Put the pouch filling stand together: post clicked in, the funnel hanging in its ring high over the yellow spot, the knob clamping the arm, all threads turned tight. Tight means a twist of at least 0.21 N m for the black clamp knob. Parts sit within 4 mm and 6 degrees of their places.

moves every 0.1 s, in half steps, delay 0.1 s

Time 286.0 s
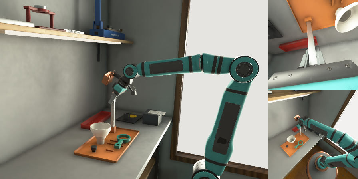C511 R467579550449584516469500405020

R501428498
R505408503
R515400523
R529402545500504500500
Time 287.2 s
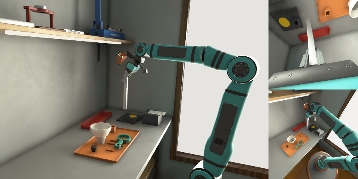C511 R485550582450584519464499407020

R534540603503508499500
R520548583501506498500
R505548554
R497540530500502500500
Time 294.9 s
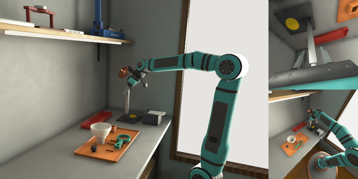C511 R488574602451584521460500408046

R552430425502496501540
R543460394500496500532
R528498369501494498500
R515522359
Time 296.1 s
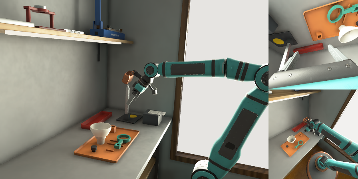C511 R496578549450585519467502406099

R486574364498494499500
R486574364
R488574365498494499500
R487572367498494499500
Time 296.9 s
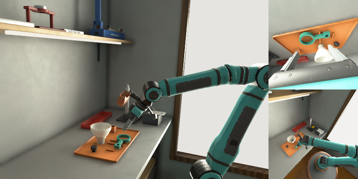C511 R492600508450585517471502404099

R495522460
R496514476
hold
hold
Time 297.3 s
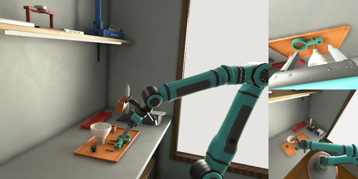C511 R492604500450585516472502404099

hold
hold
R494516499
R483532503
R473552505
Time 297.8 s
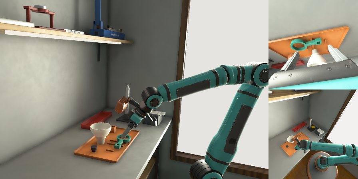C511 R491605499450585515473501404099

R468560507
R468560507
R472552507
R475546506
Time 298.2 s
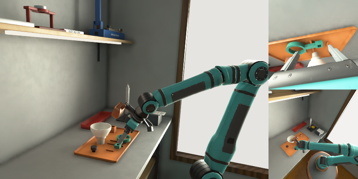C511 R487613501450585515473501404099

R479538503
R486526502
R491516500
hold
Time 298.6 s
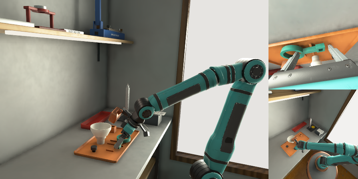C511 R483619502450585515473501404099

hold
R499502497
R499502497499500502460
R499502497499500502460
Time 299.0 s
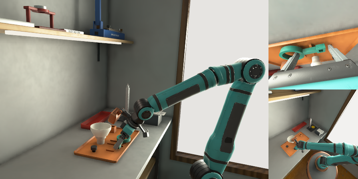C511 R483620502450585515473501404099

R501502498500500500460
R502502496502500501490
R500502496502500501490
R500502496502500501490
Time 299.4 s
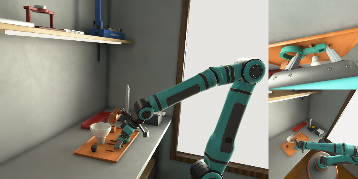C511 R483620502449585515473501404080

R499502497
hold
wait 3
R501480498
R502456501500502500500
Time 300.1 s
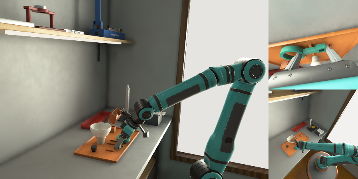C511 R483620502449585516473501404080

R506426519
R514408540
R521402570500502500500
R527402591500504500500
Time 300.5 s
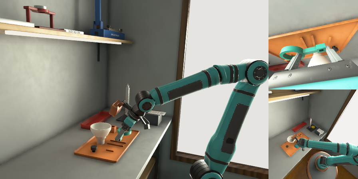C511 R484608506449585515472501404080

R532404604
R533408610502506501500
R533410614
R534412617503506499500
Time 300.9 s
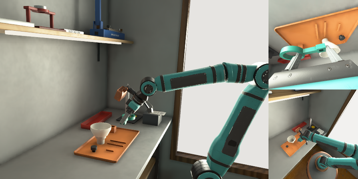C511 R489593522449585516470500405080

R534412619
R534414619503506499500
R533416620
R534418623502506501500
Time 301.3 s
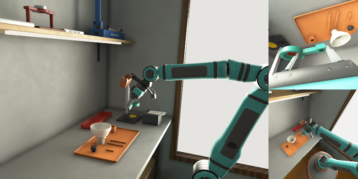C511 R494578542450585517468500405080

R531420624
R528422625502506501500
R522426629503506499500
R518430633503506499500
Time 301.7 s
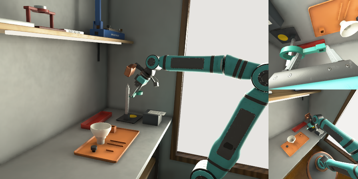C511 R499565561450584518466500406080

R507438637501506498500
R499444640
R485452641501506498500
R476462640502506501500
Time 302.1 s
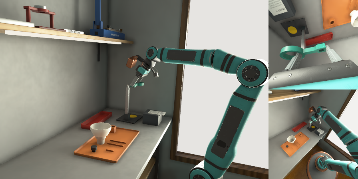C511 R500554583450585519463500407080

R468478625502506501500
R466494601
R467510568
R469518541
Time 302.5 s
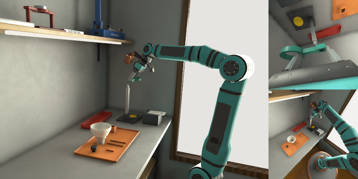C511 R496551603451585520461499408080

R477518520
R485514508
hold
hold
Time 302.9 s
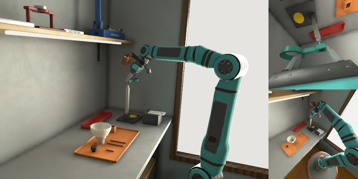C511 R492553607451584521461500408080

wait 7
R502502496
R502506496500502500500
R502512496
R501514498
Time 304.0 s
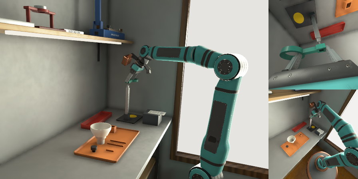C511 R492554608451584521460500408080

R501516498501502498500
R499514497
R500514496
R500514496
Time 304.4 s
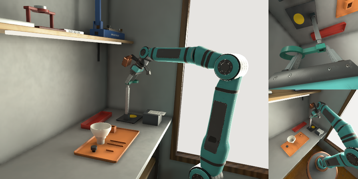C511 R492556608451585521459500409080

R500516496
R499516497
R499516497
R501516498
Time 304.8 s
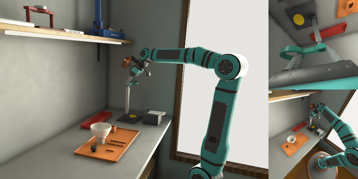C511 R492559607452585522459500409080

R501516498
R501516498
R500516496
R500514496
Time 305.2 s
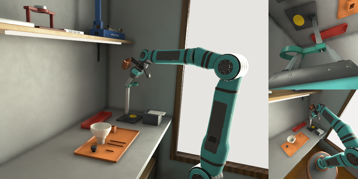C511 R492561608452585522459500409080

hold
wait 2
R499500497500500500500
hold
hold
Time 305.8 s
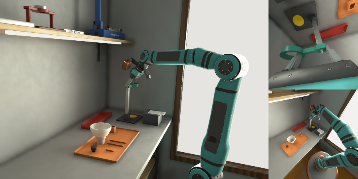C511 R492562608451585521459499409080

hold
R500502496500500500513
hold
hold
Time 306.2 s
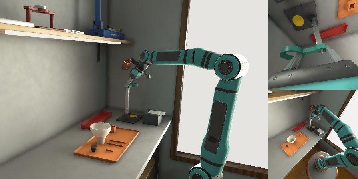C511 R492562607451585521459499409092

R501500498
hold
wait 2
R510488494503500499500
R520472485
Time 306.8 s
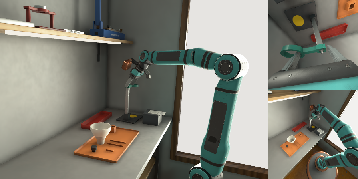C511 R492562608451585521459499409093

R533448474503498499500
R537434456502496501460
R524444423502488501460
R504466391502482501460
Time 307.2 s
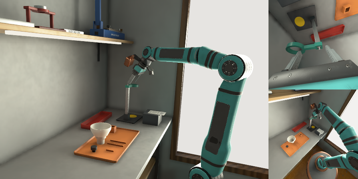C511 R497554603451584522460500408070

R480498368500480500470
R462524364500480500500
R449544366500484500500
R443556370500484500500
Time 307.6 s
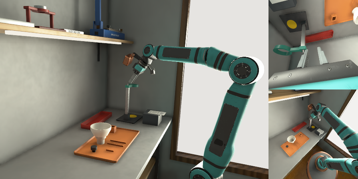C511 R494553584449584517470501405030

R440564373499486502500
R439568375499488502500
R438570376497488501500
R437570378498488499500
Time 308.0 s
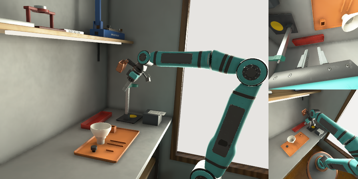C511 R485563564448584514477501403030

R434572379498486499500
R432572380499486502500
R432574380499486502500
R433572383499486502500
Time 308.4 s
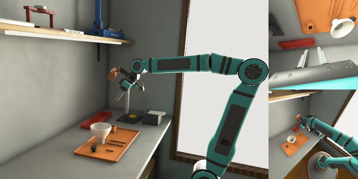C511 R475574545447584510484501401030

R438570390499486502500
R441564402497486501500
R454552424
R466538446498492499500
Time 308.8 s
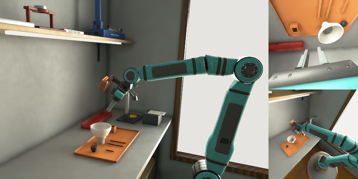C511 R465584529446584506491501400030

R481524466
R488514479
R495508488499498502500
R496504494
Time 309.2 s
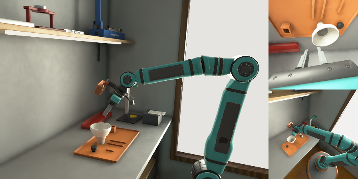C511 R461588523446584504494501400030

hold
hold
R493520497
R486538497
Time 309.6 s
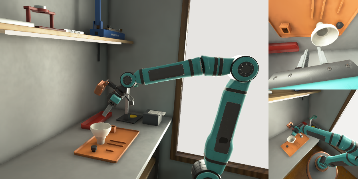C511 R461588523446584503495500400030

R481556498
R481562498
R486560497
R493552497
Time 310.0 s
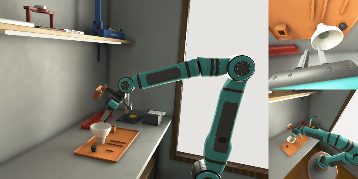C511 R458596523446584503494500400030

R497536496
hold
hold
hold
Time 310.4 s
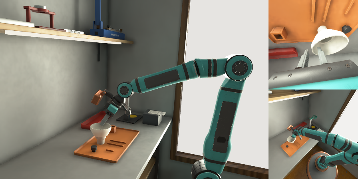C511 R458601523446584503494500400030

R499504497500500500470
hold
hold
R501502498
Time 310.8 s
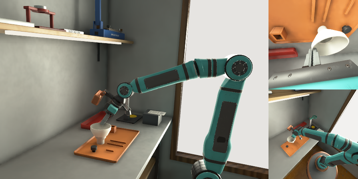C511 R458602523446584503494500400002

hold
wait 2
R499482497
R500460500501502498500
R507430512500504500500
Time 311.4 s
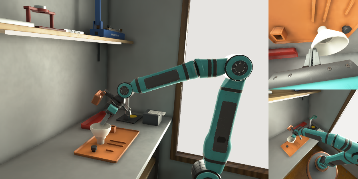C511 R458601523446584503494500400002

R517410528500508500500
R530402552500514500500
R539400575500518500500
R545404586501522498500
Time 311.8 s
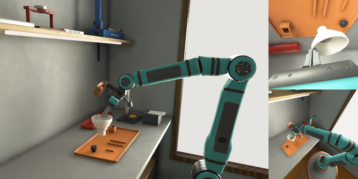C511 R460588527446584505491500400002

R548404594503524499500
R551404596503524499500
R552408599502524501500
R551410601500522500500
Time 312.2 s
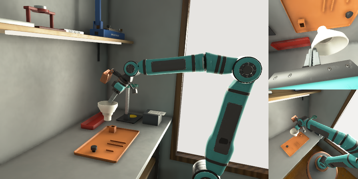C511 R467573542447584511479500402002

R552412603502522501500
R552414603503522499500
R554418604503524499500
R553418606501524498500
